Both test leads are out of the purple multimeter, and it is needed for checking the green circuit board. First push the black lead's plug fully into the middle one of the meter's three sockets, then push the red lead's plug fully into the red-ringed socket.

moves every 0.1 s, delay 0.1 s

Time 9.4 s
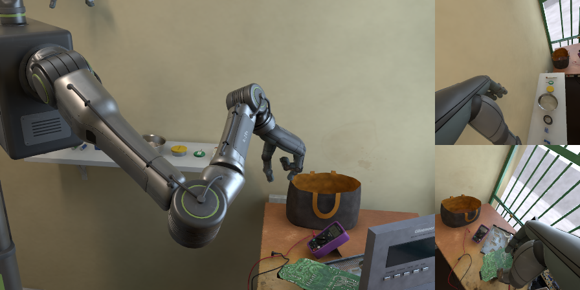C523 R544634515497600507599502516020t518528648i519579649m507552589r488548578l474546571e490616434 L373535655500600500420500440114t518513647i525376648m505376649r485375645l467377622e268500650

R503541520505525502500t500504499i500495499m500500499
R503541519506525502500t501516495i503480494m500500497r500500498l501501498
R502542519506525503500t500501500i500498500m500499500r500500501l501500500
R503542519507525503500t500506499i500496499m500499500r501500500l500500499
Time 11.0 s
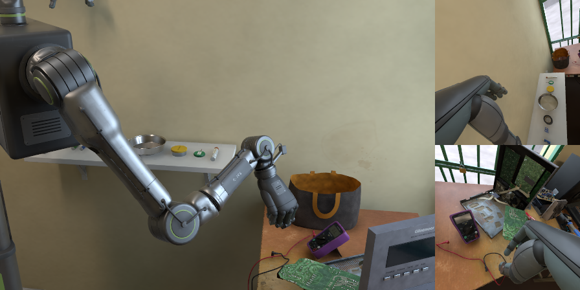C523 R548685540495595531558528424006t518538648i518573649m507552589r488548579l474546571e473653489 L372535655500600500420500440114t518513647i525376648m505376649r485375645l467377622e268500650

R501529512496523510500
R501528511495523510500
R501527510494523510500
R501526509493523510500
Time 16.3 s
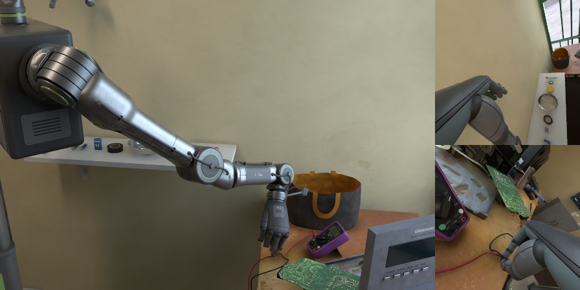C523 R546718550482598506503507400000t518544647i519565649m507552583r488548574l475548567e488632529 L372535655500600500420500440114t518513647i525376648m505376649r485375645l467377622e267500650

hold
Rm500500496r500501497l500500497
Rm500500497r499501497l500501497
Rm500500497
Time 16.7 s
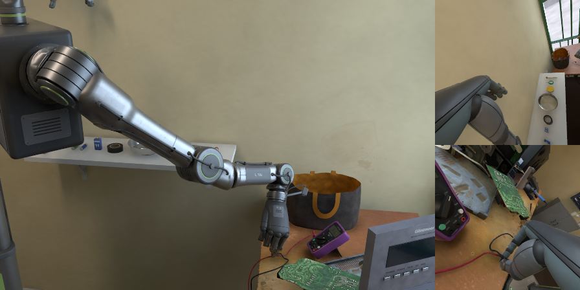C523 R546718550482598506503507400000t518544647i519565649m507552579r489549570l475548563e488632529 L372535655500600500420500440114t518513647i525376648m505376649r485375645l467377622e267500650

Rm500501497r499501498
hold
R499497499500499500500
R500491499500497499500t503520493r500502499l500501499
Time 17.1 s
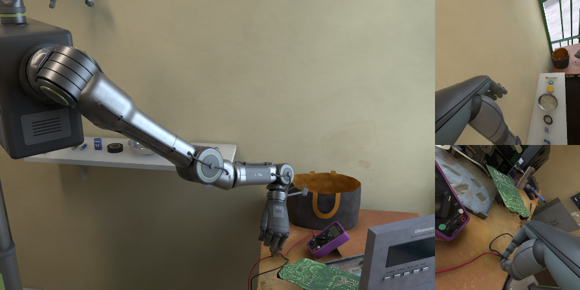C523 R546718550482598506503507400000t518544647i519565649m507553575r488550567l474549561e488632529 L372535655500600500420500440114t518513647i525376648m505376649r485375645l467377622e267500650

R500484499499494498500
R500479499497489496500
R500478500496484494500
R500480500495481493500
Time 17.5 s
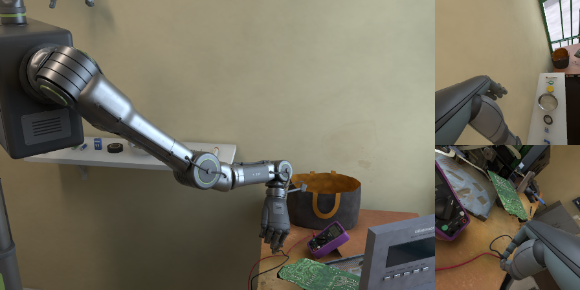C523 R546714550484599504509506401000t518544647i519565649m507553575r488551567l474550560e485636527 L373535655500600500420500440114t518513647i525376648m505376649r485375645l467377622e267500650

R500481501494479492500
R500482501494478492500
R501483500494478491500
R502485500494478491500
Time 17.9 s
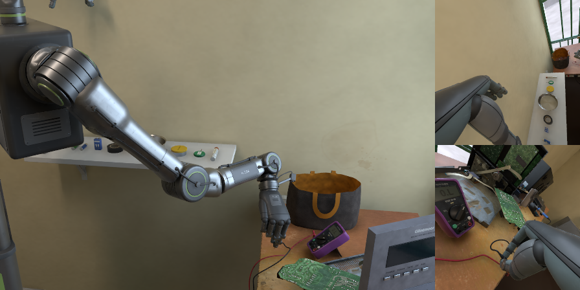C523 R547708550491600496530499405000t518545647i519565649m507553575r488551567l474550560e477643524 L372535655500600500420500440114t518513647i525376648m505376649r485375645l467377622e267500649

R503485500494478491500
R503486500494478491500
R503486500494478491500
R504487499494478491500
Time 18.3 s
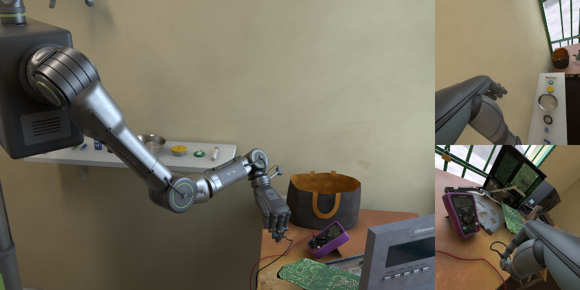C523 R548703550502599489551490415000t518545647i519565649m507553575r488551567l474550560e468650522 L372535655500600500420500440114t518513647i525376648m505376649r485375645l467377622e268500649

R504487499494478491500
R505488499494478491500
R505489498494478491500
R506489499494478491500
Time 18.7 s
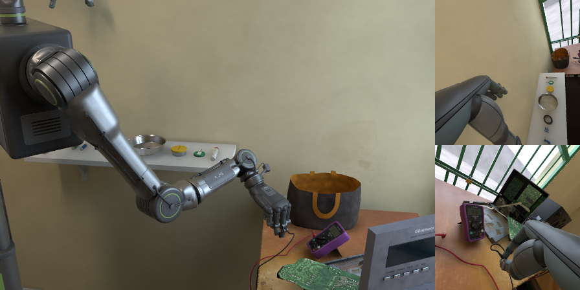C523 R550699550515598485568479430000t518545647i519565649m507553575r488551567l474550560e460656518 L372535655500600500420500440114t518513647i525376648m505376649r485375645l467377622e268500649

R507490499494478491500
R507490499494478491500
R508491498494478492500
R508491498494478491500
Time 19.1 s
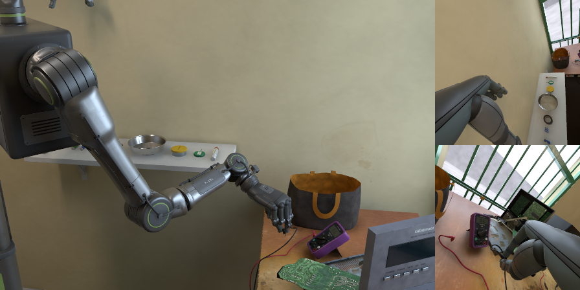C523 R553696550527595484581468450000t518545647i519565649m507553575r488551567l474550560e452660514 L372535655500600500420500440114t518513647i525376648m505376649r485375645l467377622e268500649

R509492497495478491500
R509493497495478491500
R510493498495478491500
R509494498495478492500
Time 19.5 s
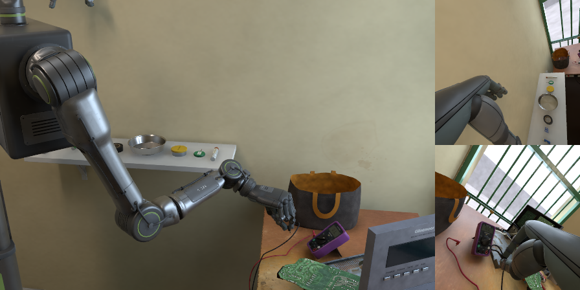C523 R556693550540591486586458473000t518545647i519565649m507553575r488551567l474550560e447663507 L372535655500600500420500440114t518513647i525376648m505376649r485375645l467377622e268500649

R510493498495478491500
R510493498495478491500
R511493498495478491500
R511493498495478492500
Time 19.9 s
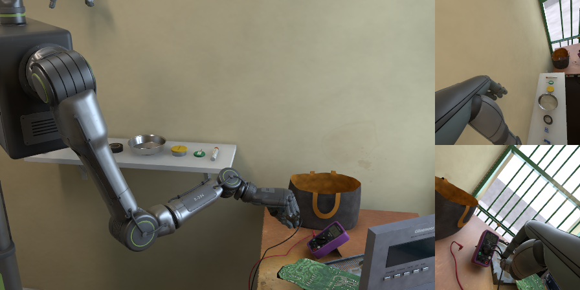C523 R560691550549586490586450493000t518545647i519565649m507553575r488551567l474550560e445665499 L372535655500600500420500440114t518513647i525376648m505376649r485375645l467377622e268500649

R512493498494478492500
R512494499494478492500
R514493500495478491500
R514494500495478492500
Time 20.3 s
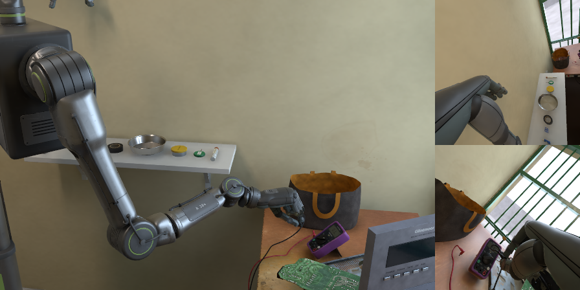C523 R564689551558581498580443517000t518545647i519565649m507553575r488551567l474550560e446665490 L372535655500600500420500440114t518513647i525376648m505376649r485375645l467377622e268500650

R515494501495478492500
R516493503496480493500
R516493504497484494500
R512494504498489496500
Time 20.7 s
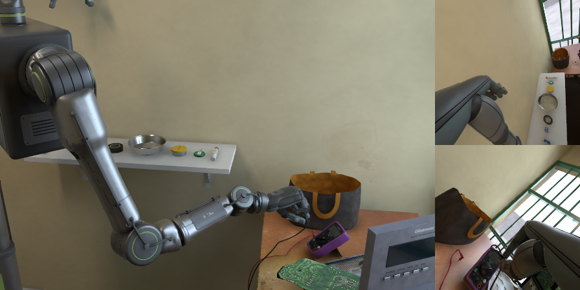C523 R569687552565575509567438541000t518545647i519565649m507553575r488551567l474550560e451663481 L372535655500600500420500440114t518513647i525376648m505376649r485375645l467377622e268500650

hold
hold
hold
hold
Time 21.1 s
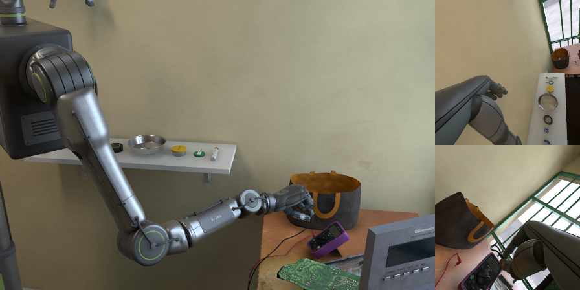C523 R572686554567573513560436548000t518545647i519565649m507553575r488551567l474550560e455661479 L373535655500600500420500440114t518513647i525376648m505376649r485375645l467377622e268500649

hold
R501497499499501506500
R502494499497501512500
R503492500495500518500
